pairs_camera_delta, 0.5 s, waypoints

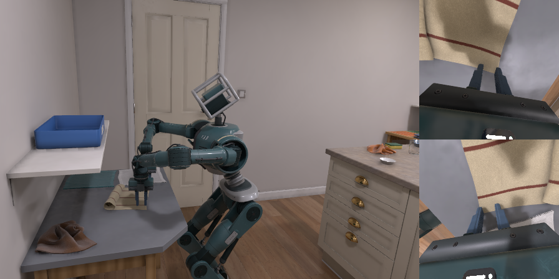R -353 248 1592, -4 97 22, -99 -1 -14, 26. L -326 303 1373, -4 97 24, 99 1 14, 26. Base. Camera 1426, 4 -97 -24

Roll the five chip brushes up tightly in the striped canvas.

R: position x=+3 y=+4 z=+4 rotation rx=+0.1 ry=+0.0 rz=+0.0 | L: position x=+3 y=+5 z=-1 rotation rx=-0.1 ry=+0.0 rz=-0.1 | base forward=+0 left=+0 turn_left=+0.0
